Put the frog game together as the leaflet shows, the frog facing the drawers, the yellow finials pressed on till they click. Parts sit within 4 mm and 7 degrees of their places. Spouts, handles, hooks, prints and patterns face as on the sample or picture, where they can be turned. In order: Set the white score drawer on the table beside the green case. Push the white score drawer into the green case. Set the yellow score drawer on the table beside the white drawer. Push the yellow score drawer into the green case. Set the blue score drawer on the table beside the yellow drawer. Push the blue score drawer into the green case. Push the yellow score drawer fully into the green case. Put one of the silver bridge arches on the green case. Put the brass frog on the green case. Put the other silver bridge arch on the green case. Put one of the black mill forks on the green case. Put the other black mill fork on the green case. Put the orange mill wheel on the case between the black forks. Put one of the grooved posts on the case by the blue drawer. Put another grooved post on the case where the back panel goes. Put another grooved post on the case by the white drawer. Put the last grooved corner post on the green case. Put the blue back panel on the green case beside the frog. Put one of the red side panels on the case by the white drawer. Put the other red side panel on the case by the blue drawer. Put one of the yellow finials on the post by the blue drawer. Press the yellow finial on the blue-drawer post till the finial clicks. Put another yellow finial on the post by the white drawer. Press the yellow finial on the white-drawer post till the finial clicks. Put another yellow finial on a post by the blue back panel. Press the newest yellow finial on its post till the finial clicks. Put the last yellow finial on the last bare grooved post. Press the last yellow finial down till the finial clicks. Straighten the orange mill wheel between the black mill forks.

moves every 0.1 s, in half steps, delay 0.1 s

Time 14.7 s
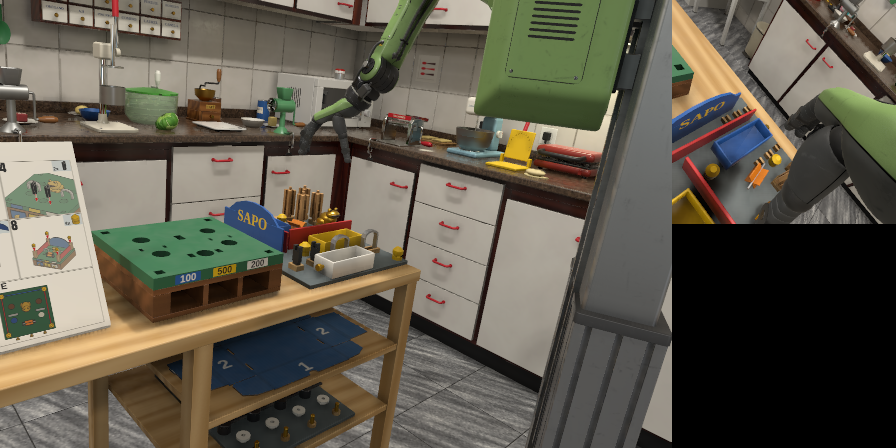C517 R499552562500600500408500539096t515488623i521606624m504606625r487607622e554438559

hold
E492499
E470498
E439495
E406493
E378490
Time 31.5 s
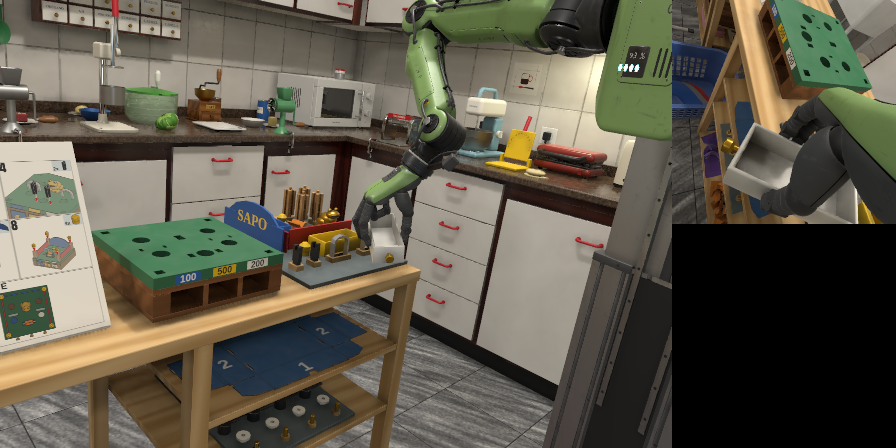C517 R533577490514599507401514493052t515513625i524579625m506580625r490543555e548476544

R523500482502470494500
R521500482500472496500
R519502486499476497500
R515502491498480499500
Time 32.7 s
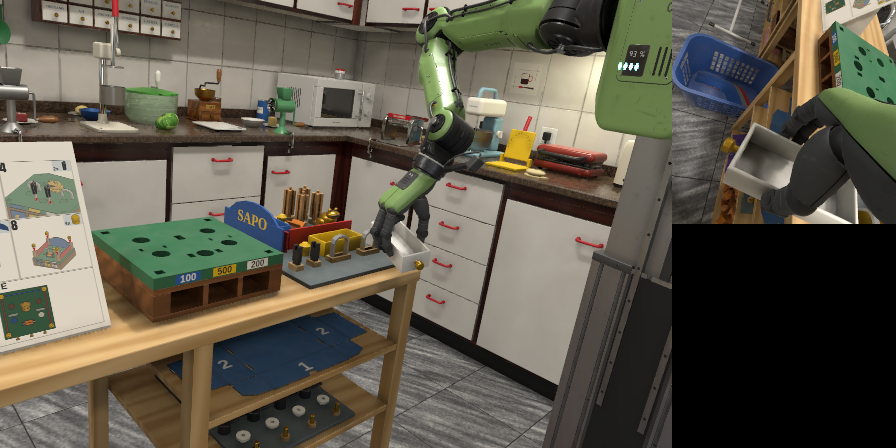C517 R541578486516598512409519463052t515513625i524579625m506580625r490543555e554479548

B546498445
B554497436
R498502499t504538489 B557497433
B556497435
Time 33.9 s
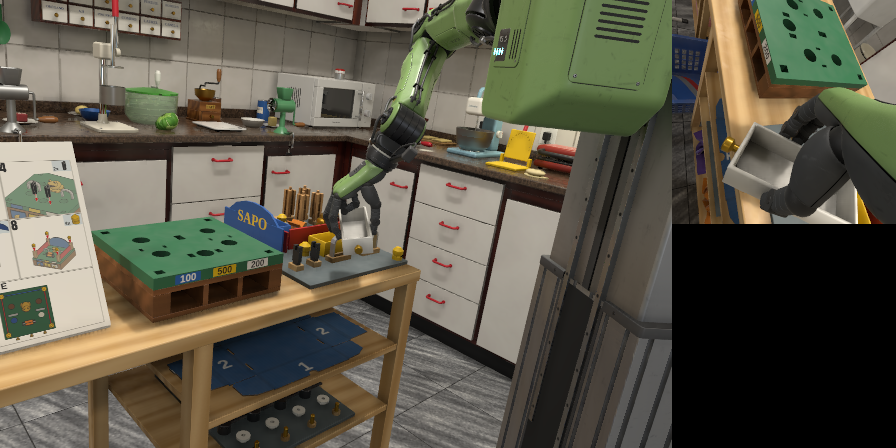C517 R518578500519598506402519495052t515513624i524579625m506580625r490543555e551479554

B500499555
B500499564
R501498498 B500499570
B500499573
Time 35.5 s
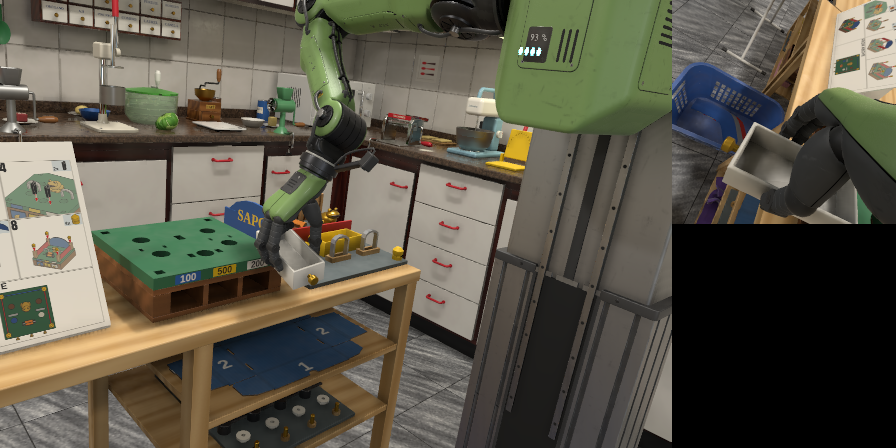C517 R492578455513598515419519445052t515513624i524579625m506580625r490543555e492479518

hold
R500498500 B500500500
R500494500
R500492500
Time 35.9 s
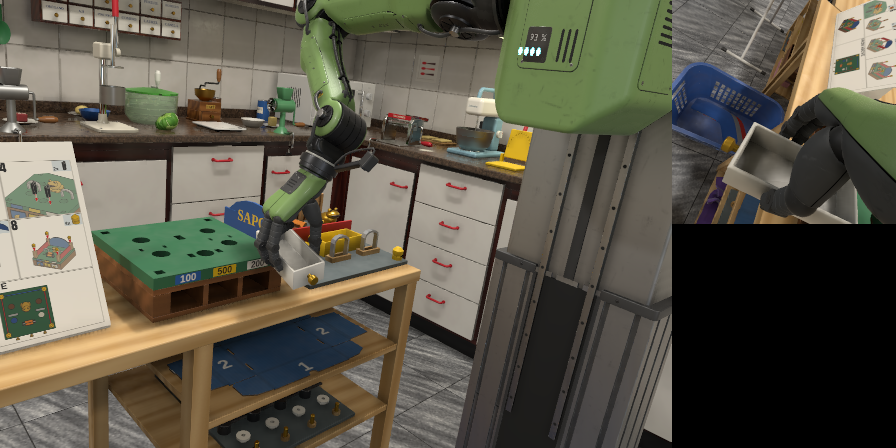C517 R492578455513598515419519445052t515513624i524579625m506580625r490543555e492479518

hold
hold
R514506500498496493500
R523512502497492489500
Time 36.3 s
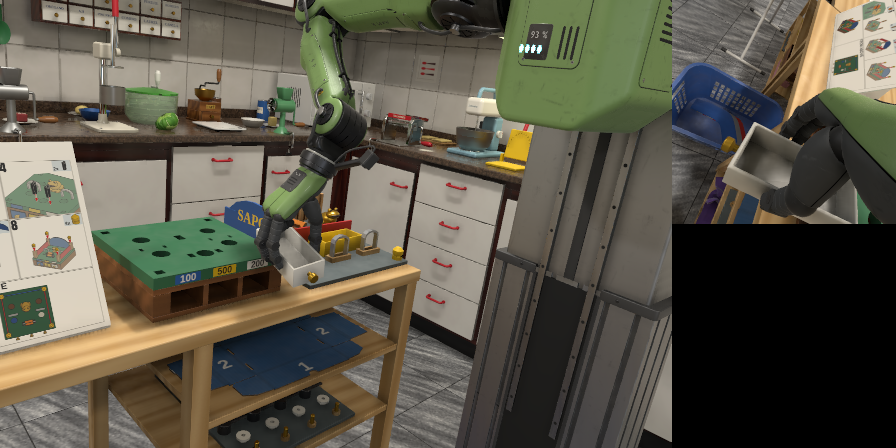C517 R491577455513598515419519445052t515513624i524579625m506580625r490543555e492478518

R497510509499500501500
R468504514502512516500
R469504512500514517500
R483508506497510509500
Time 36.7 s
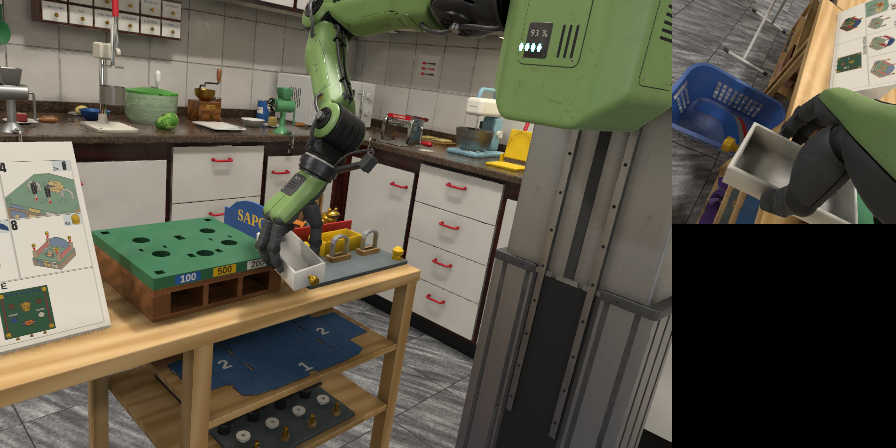C517 R491579456512598514418518446052t515513624i524579625m506580625r490543555e497481521

R507512496493500496500
R525514488490492485500
R514512494491496492500
R493512502496506504500
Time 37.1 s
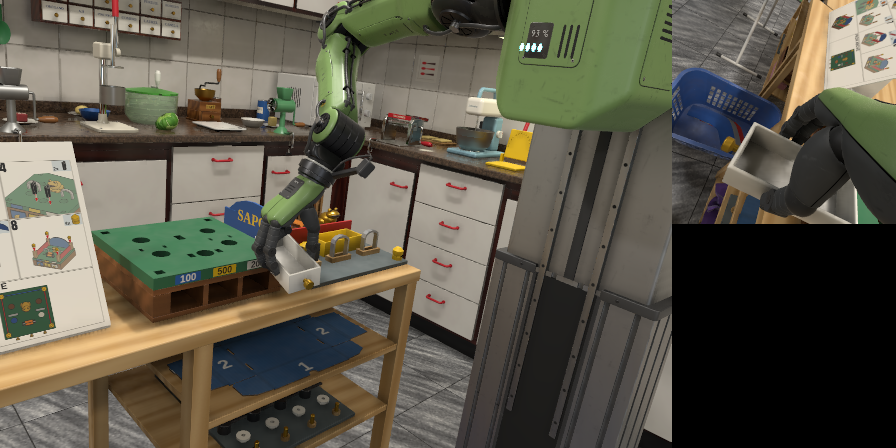C517 R491581456514599509418517446052t515513624i524579625m506580625r490543555e502484524

R486512506497512511500
R487514505499512510500
R501514496490504499500
R512512487486498489500
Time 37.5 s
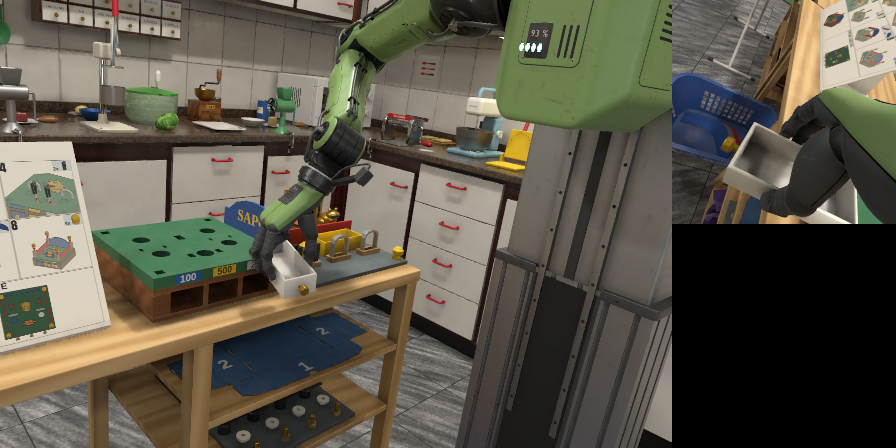C517 R489584457509599506414511451052t515513624i524579625m506580625r490543555e514493528

R504514493490502496500
R490516499496510507500
R490514499497512509500
R498514496494508503500
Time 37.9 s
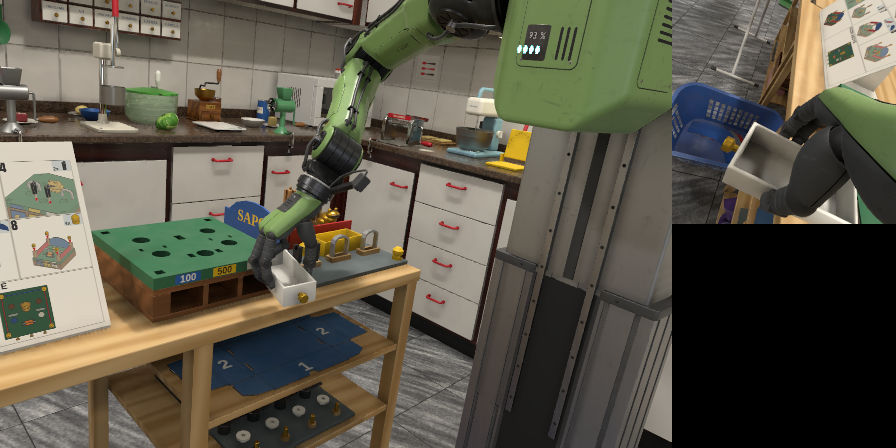C517 R489588455511599499412509453052t515513624i524579625m506580625r490543555e520497529

R503512494489502497500
R503510494487498493500
R497514497496502502500
R493520499504508507500
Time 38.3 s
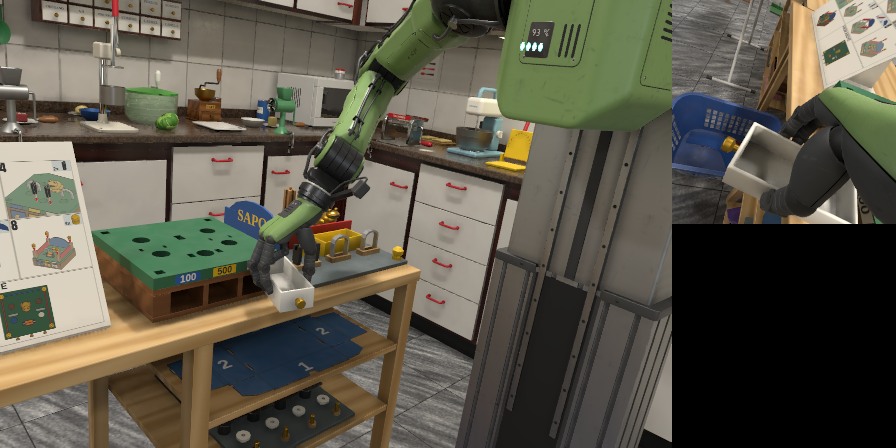C517 R489590454511599491411506454052t515513624i524579625m506580625r490543555e525501529

R500510500499500501500
R506498503490490493500
R500502506493490496500
R496510507500494503500
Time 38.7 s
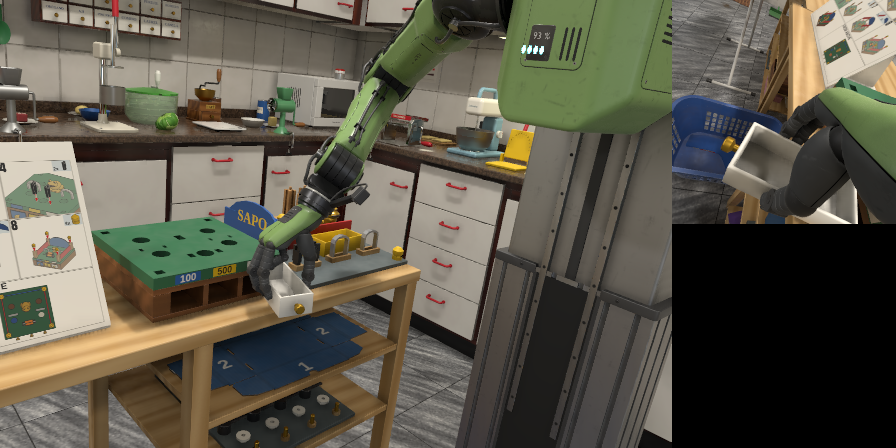C517 R490592454511599489411505454052t515513624i524579625m506580625r490543555e527503529

R500510506500496503500
R503504506497494500500
R503502506494492497500
R500506506496490496500
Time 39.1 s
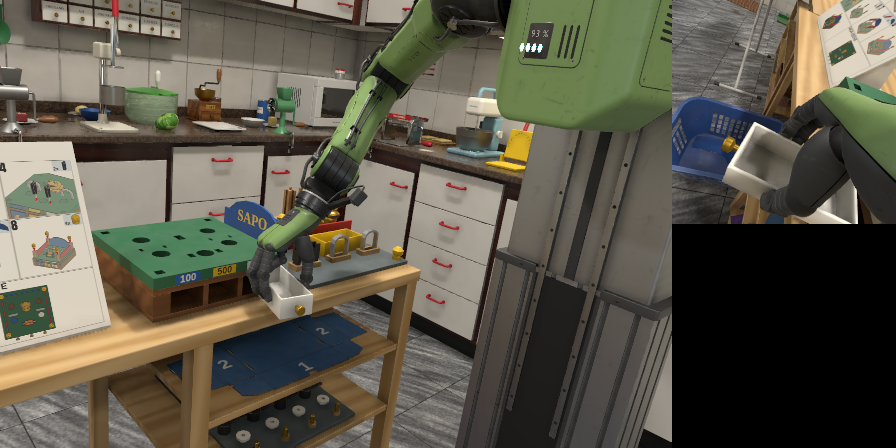C517 R489594456511599488414504450052t515513624i524579625m506580625r490543555e527502529

R499510507497492500500
R497510506499494504500
R499502507493494499500
R500496508487492490500
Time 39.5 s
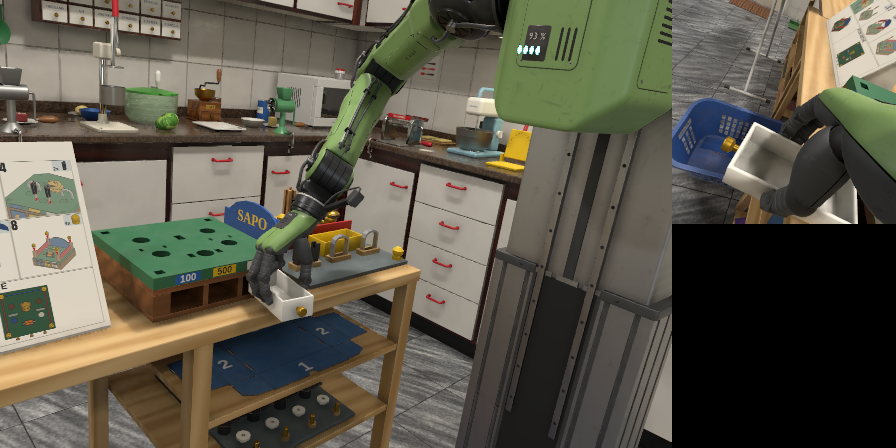C517 R489596457512598487417503445052t515513624i524579625m506580625r490543555e525501529

R499502510488492492500
R499508507489494497500
R500506503490498499500
R501500501491500497500
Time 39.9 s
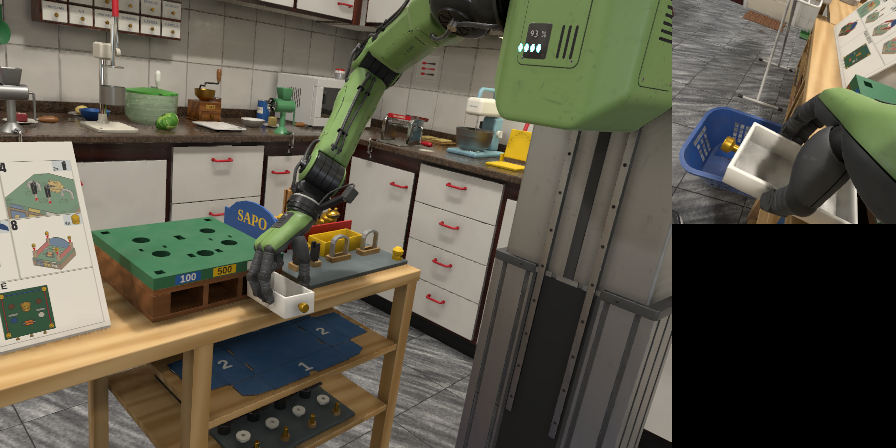C517 R489596458517596479420501440052t515513624i524579625m506580625r490543555e522497530

R500498500494500497500
hold
hold
R500500500
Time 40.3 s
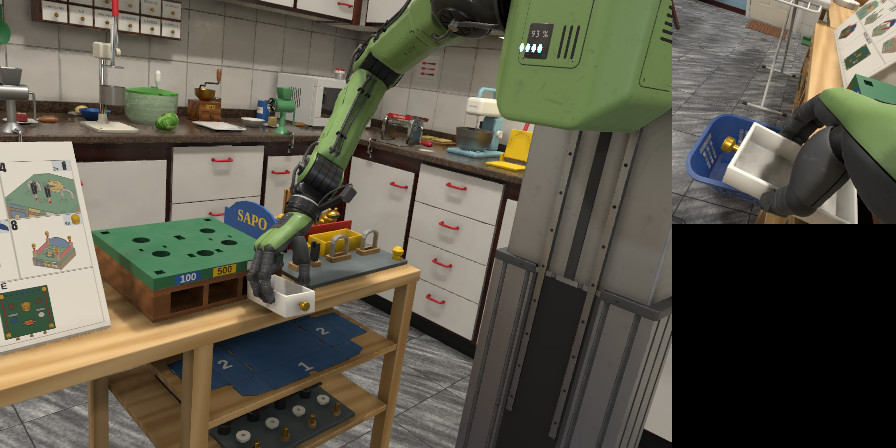C517 R489596458519595475420500440052t515513624i524579625m506580625r490543555e522497530

R500500500
R496500502
R493502504
R493504507501500501500
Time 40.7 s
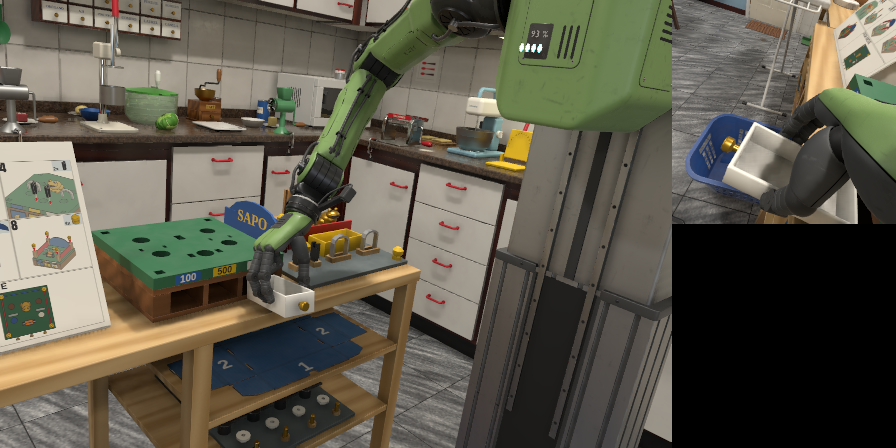C517 R489596459519595475420500440052t515513624i524579625m506580625r490543555e522497529

R496502507504498501500
R496498502504498501500
R494496497503498503500
R496498496503498503500
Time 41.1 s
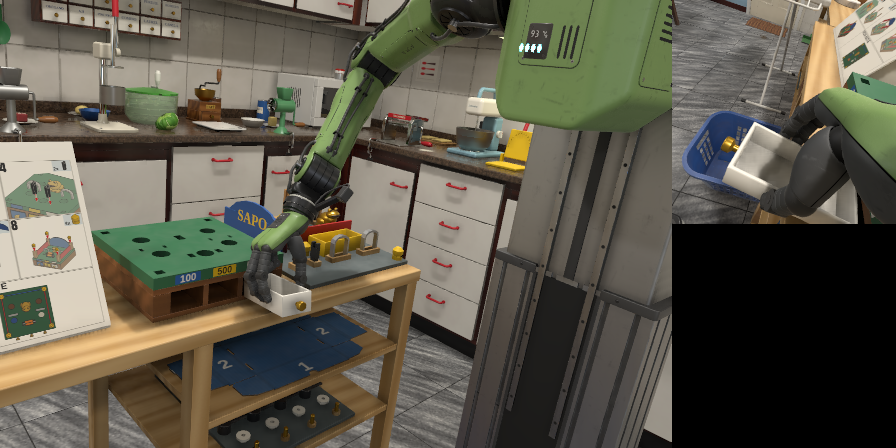C517 R487597460518596477421500439052t515513624i524579625m506580625r490543555e521497529

R497500500
R496502504501500501500
R496504507504500501500
R497502506
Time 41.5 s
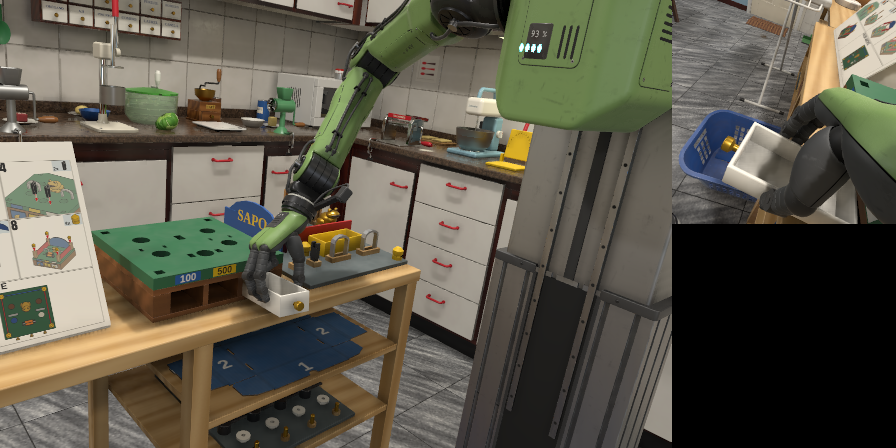C517 R486597460517596478421500438052t516513624i524579625m506579625r490543555e520497529

R499500501500498500500
hold
R501500499500500500500
hold
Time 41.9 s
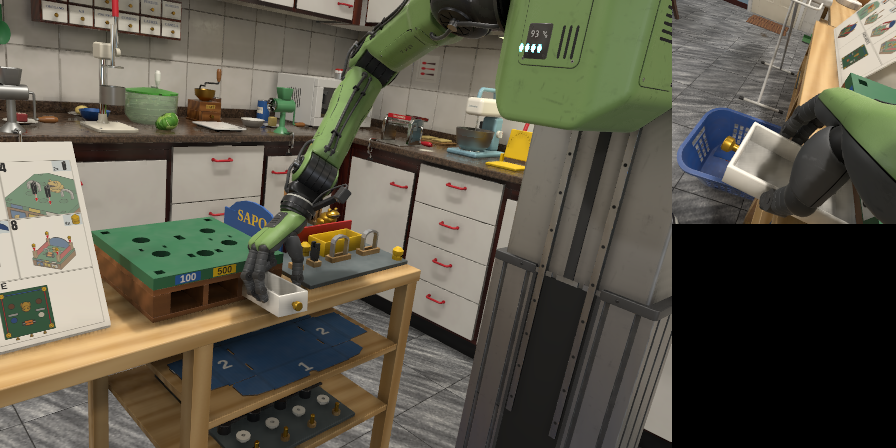C517 R486597461517596479422500438052t516513624i524579625m506579625r490543555e520496529

hold
R497502506503496503500
R496506513504490504500t502538490
R496508518506488506500
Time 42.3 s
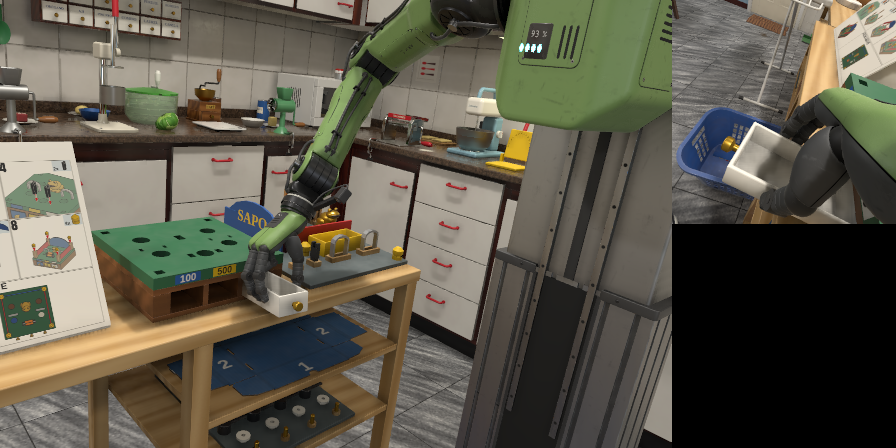C517 R486597461516597480422500437052t516513624i524579625m506579625r490543555e520497529

R495508517507488507500
R493506516507492507500
R493504516506494506500
R495502511504496504500
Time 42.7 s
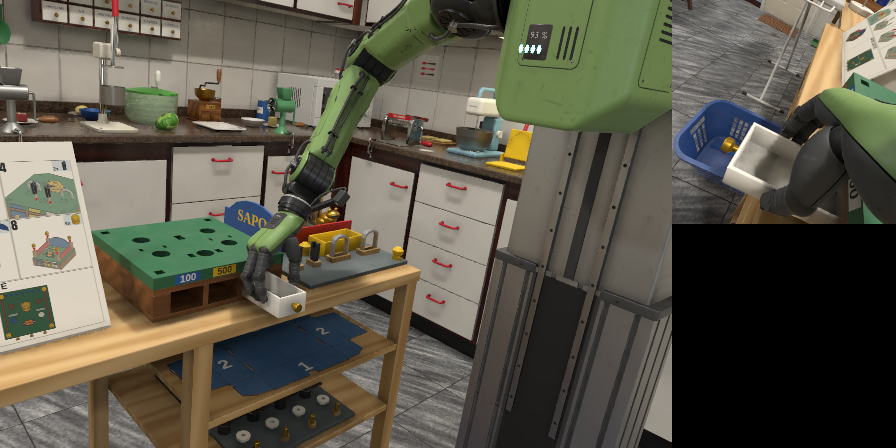C517 R485599465513598486427500431052t515513624i524579625m506579625r490543555e519496529

R496502504
hold
hold
R500500500
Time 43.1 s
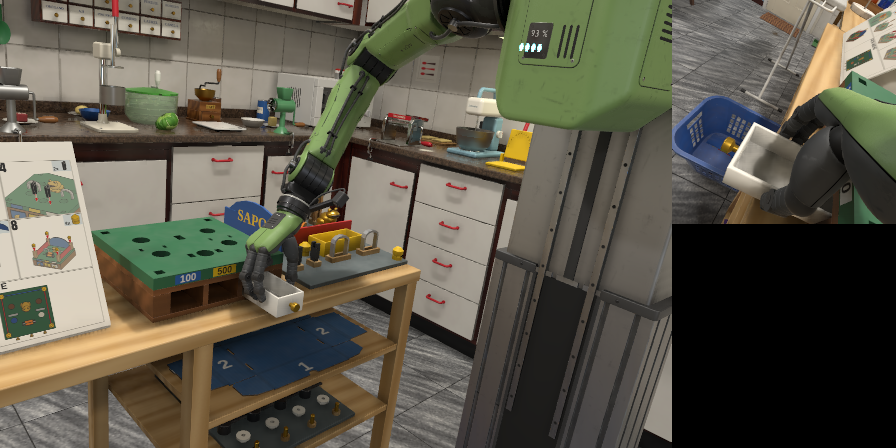C517 R484600467511599488429500430052t515513624i524579625m506579625r490543555e519496529

hold
Rt502529494i499485497m499485496
Rt500510499i500495499m500495499
Rt500499500i500501500m500501500
Rt500498500i500502500m500502500
Rt500498500i500503500m500503500
Rt500497500i500504500m500504500
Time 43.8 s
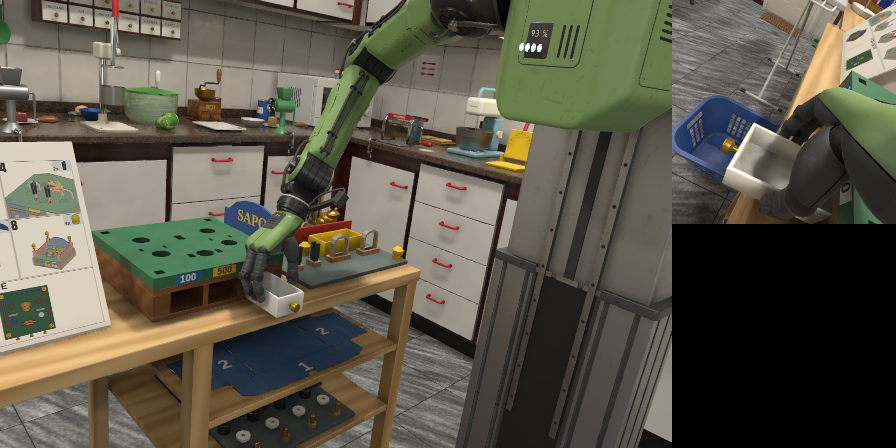C517 R484600467511599488429500430057t515510624i524581625m506582625r490543555e519495529

Rt500492499i500509500m500509500r500498504
Rt500494500i500506500m500505500r500497506
Rt500498500i500502500r500498507
Rr500499506
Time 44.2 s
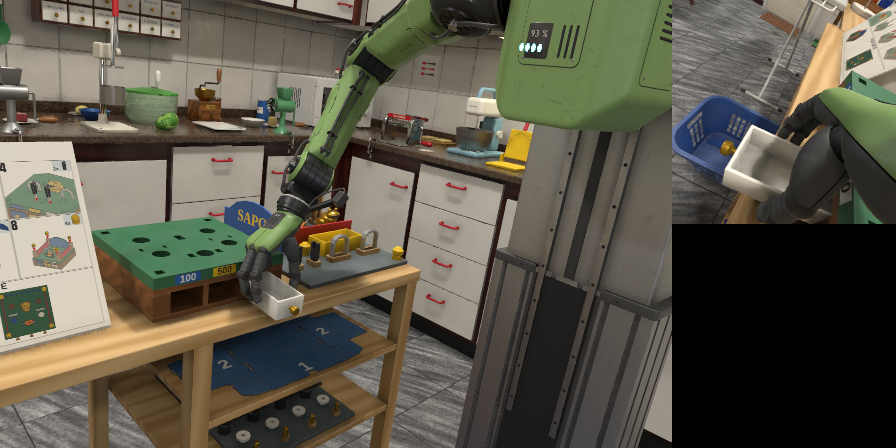C517 R484600467511599488429500430071t515503624i524589625m506589625r490541560e519495529

Rr500500504
Rt500501500r500500503
R499492499501498496500
R499484499504494490500
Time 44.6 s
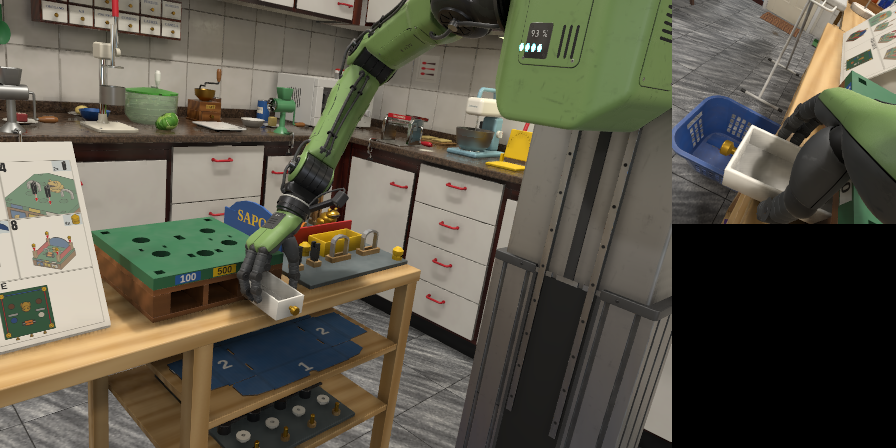C517 R484599467512599488429500430069t515504624i524588625m506588625r490541566e519495529

R497478497508492483500
R496478496506492479500
R496482499495490479500
R499484501484486482500
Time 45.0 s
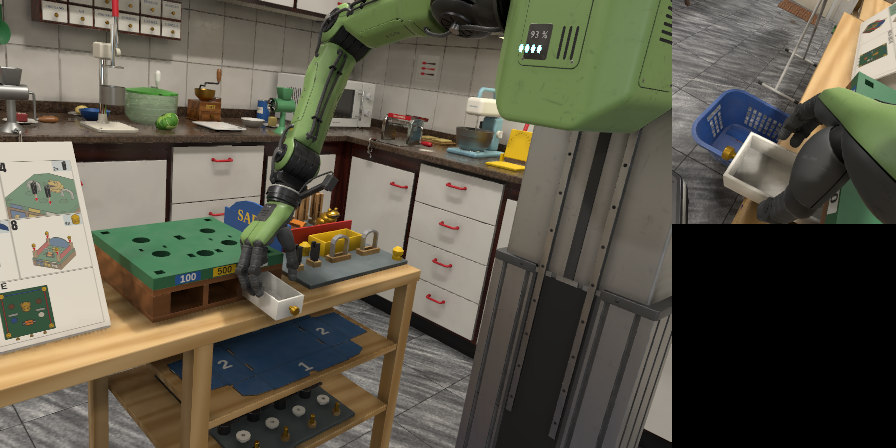C517 R483595467525597493434511426068t515505624i524588625m506588625r490541566e504486525

R501484499481484491500
R506486494483482500500
R508492483495482511500
R511498474509484520500
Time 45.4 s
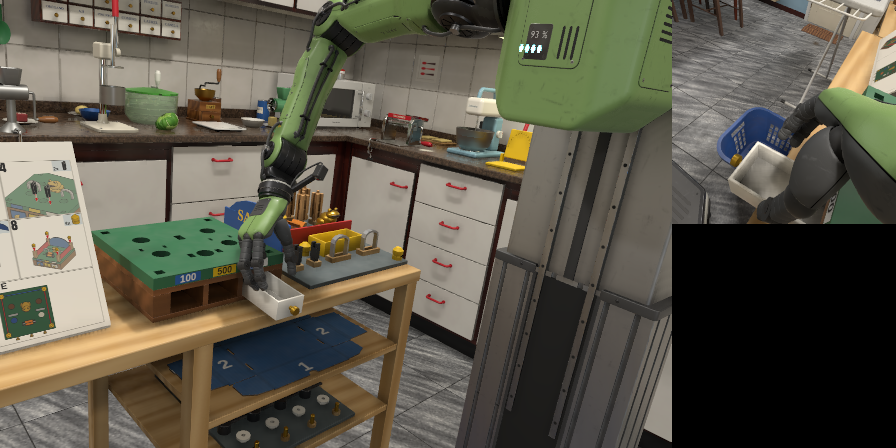C517 R484592466531594485444505417068t515505624i524588625m506588625r490541566e500483523

R511502474518492522500
R508502480522500523500
R508500486520504525500
R510498487515506525500
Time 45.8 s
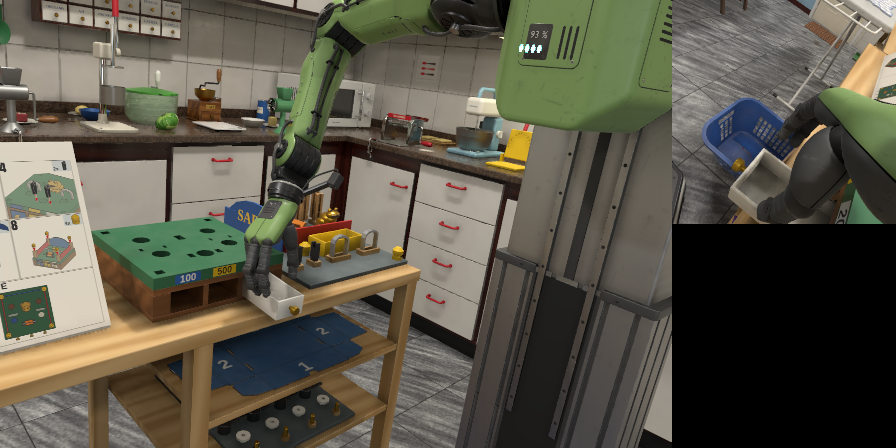C517 R485593461515599499447507416068t515505624i524588625m506588625r490541566e501484524

R511498483509502525500
R514500477505498527500
R515500473504496528500
R515502470505496527500
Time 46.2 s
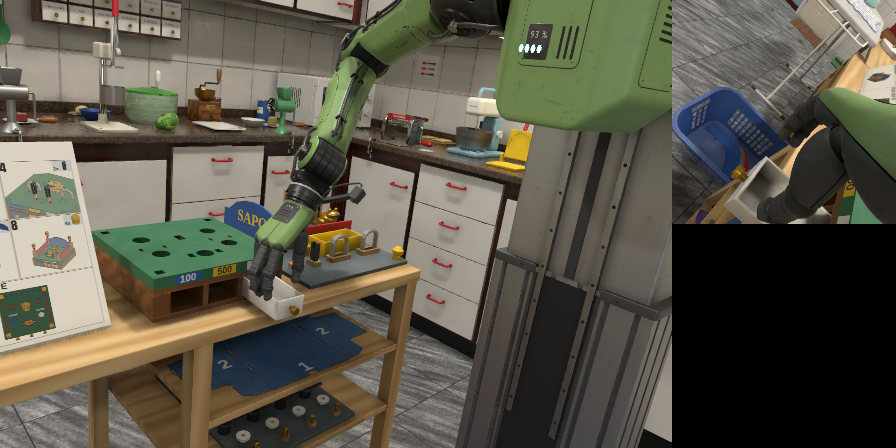C517 R487592457495600505445502416068t515505624i524588625m506588625r490541566e515493528

R516502468508494524500
R516502468509494520500
R515502467512494517500
R515502467513496515500
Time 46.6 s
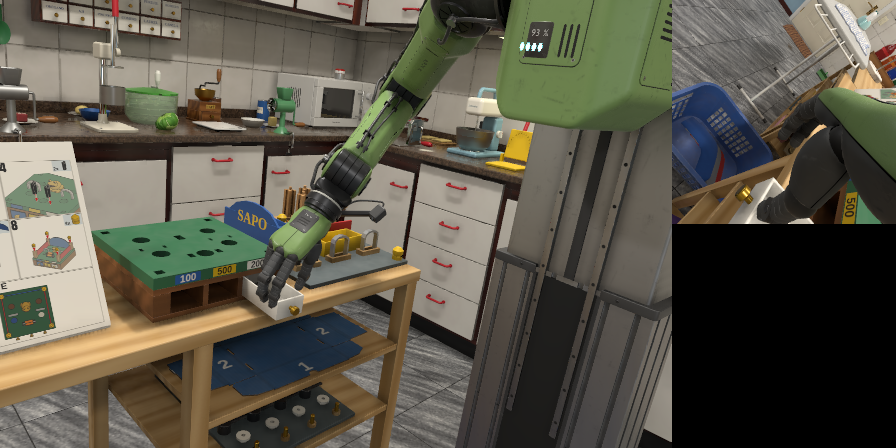C517 R490593451478597511448498414068t515505624i524588625m506588625r490541566e537510527

R517502467514494511500
R518504470514494508500
R512520478511494505500
R508536486507496504500
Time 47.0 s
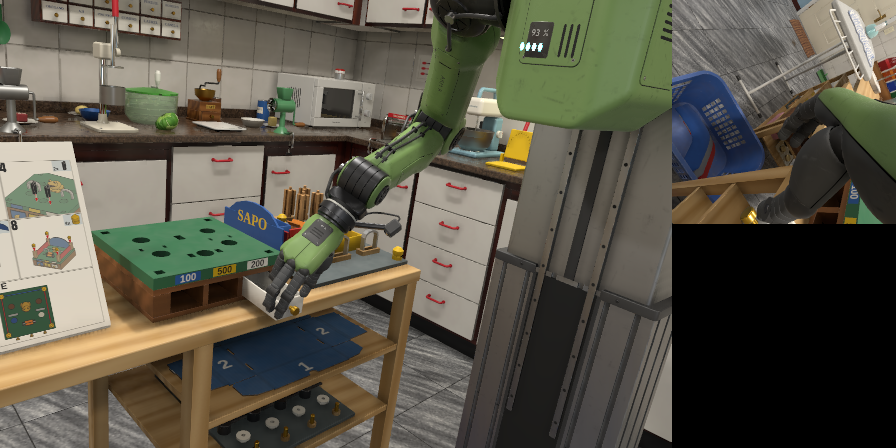C517 R493594444470593519452503413068t515505624i524588625m506588625r490541566e554525517

R504544493
R500542500
R489524512500502500500
R479508522501506499500
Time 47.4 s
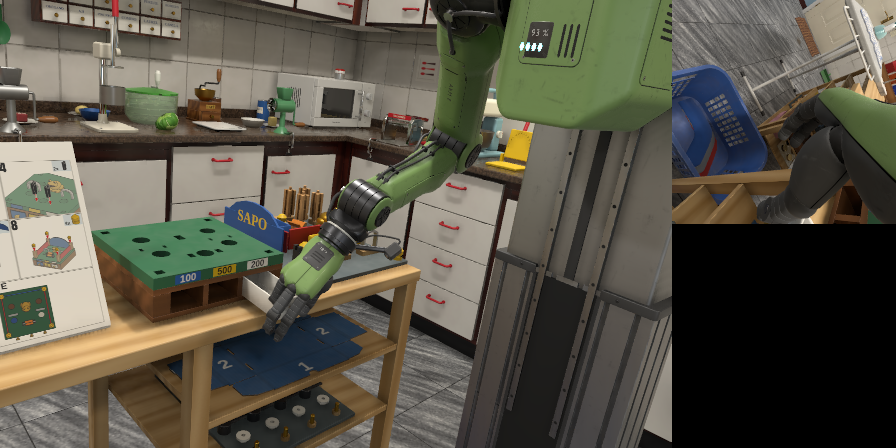C517 R493602444469593521452504412068t515505624i524588625m506588625r490541566e561532509

R468500531501508499500
R461498538503508497500
R456498541503508500500t496499500
R456498541504510498500
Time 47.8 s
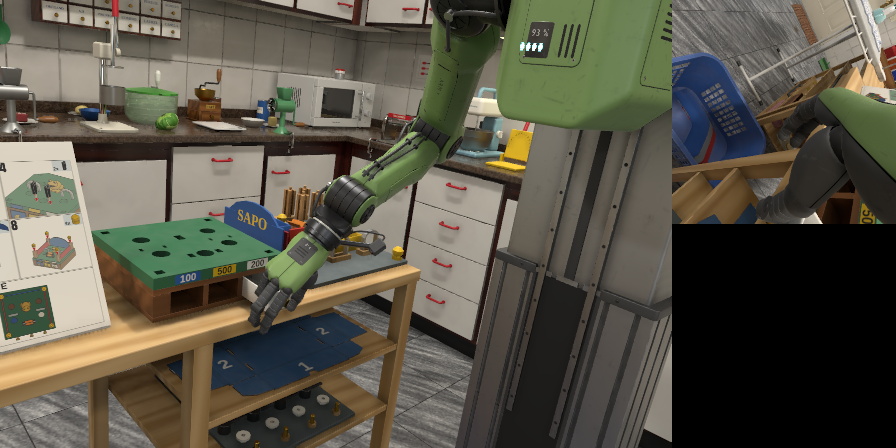C517 R486602451471593524447506415068t516505624i524588625m506588625r490541566e553529514

R457498539503512500500t499500500
R459496535503512500500
R463498531503510500500
R468498528501508501500
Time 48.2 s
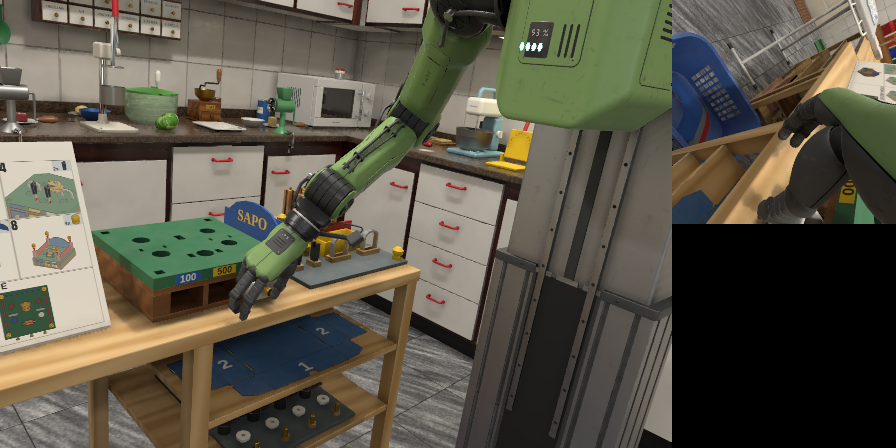C517 R477602459474592529441508420068t515505624i524588625m506588625r490541566e541523519

R474498522500506500500
R482498516500504500500
R490500507
hold
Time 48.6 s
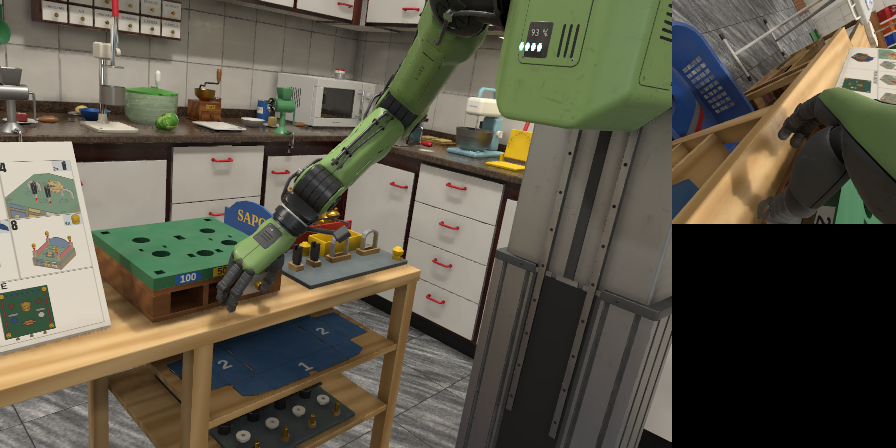C517 R472601464475592530437508422068t516505624i524588625m506588625r490541566e535519522

Rt499500500
hold
R501498499t498500500
R507490493501500499500
R514478488
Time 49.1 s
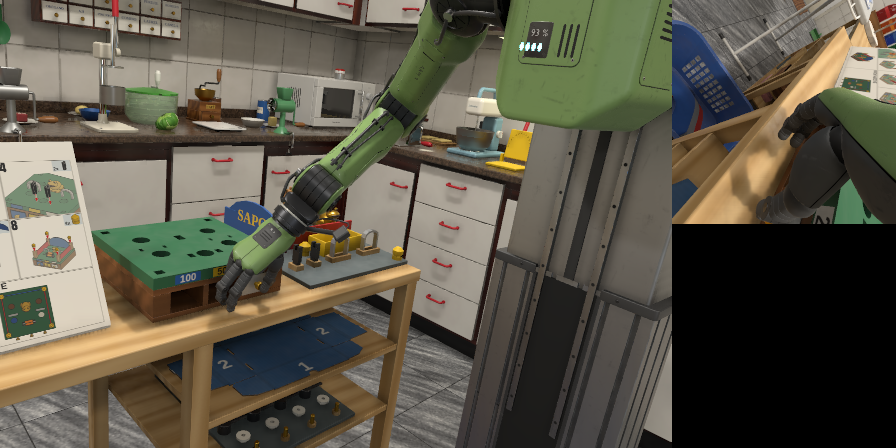C517 R472601463475592530437508423068t515505624i524588625m506588625r490541566e535519522

R510460495501498499500
R502448507503496497500t501500500
R497442511506496494500
R499442510510496493500
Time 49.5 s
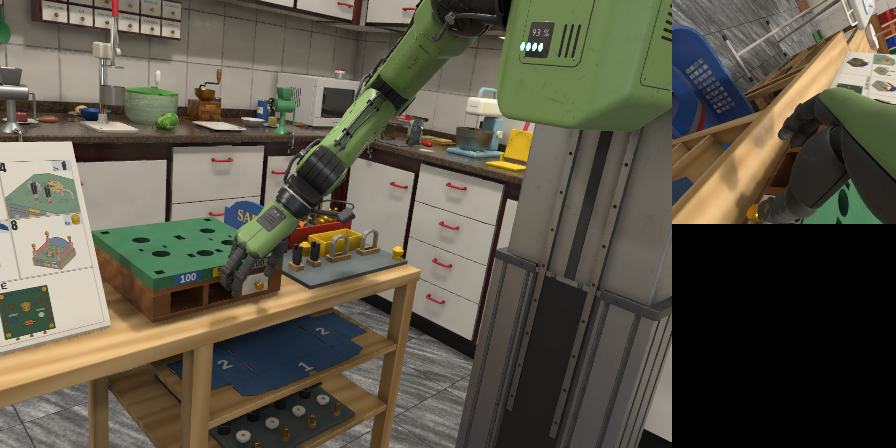C517 R474592463476592531439511422068t515505624i524588625m506588625r490541566e528511525

R503446508513496493500
R506452506517498494500e382398474
R507458504518500501500
R509460503519500507500
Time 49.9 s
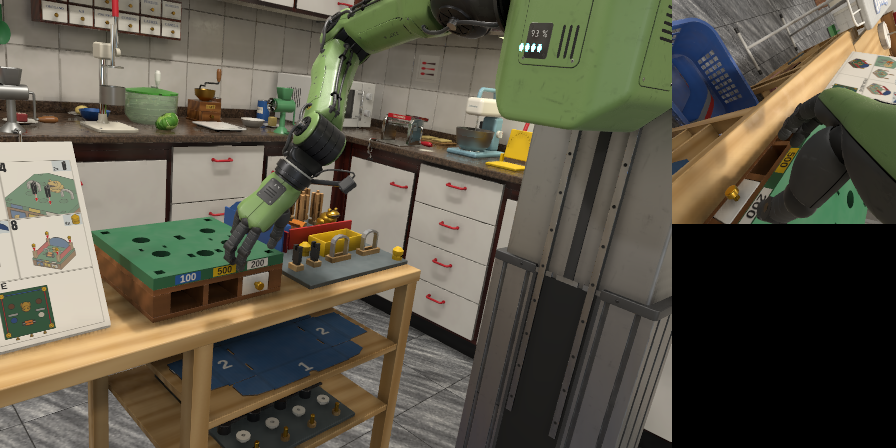C517 R474581465479589540441521422068t515505624i524588625m506588625r490541566e505488525

R514454502520496511500
R518446501521494509500
R511452494517492508500
R500462483509490505500
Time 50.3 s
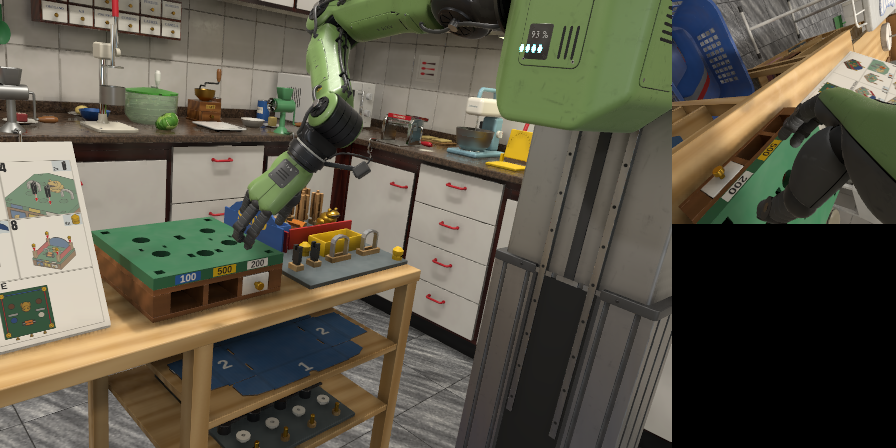C517 R477570466472581551442528424068t515505624i524588625m506588625r490541566e497483521

R485470466497492503500
R476474455490492502500
R484488474499492501500
R499500501510494498500
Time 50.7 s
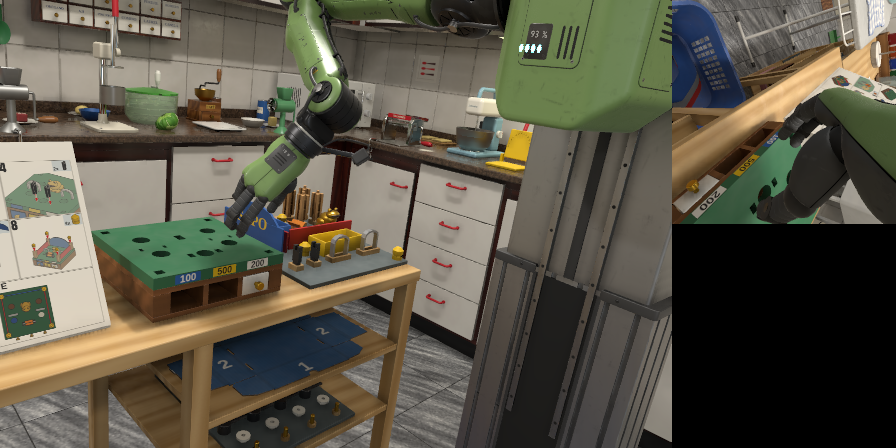C517 R473564458467581548446525420068t515505624i524588625m506588625r490541566e485473511

R507506515511494500500
R507506515506492500500
R499502507504496501500
R489502497504498501500
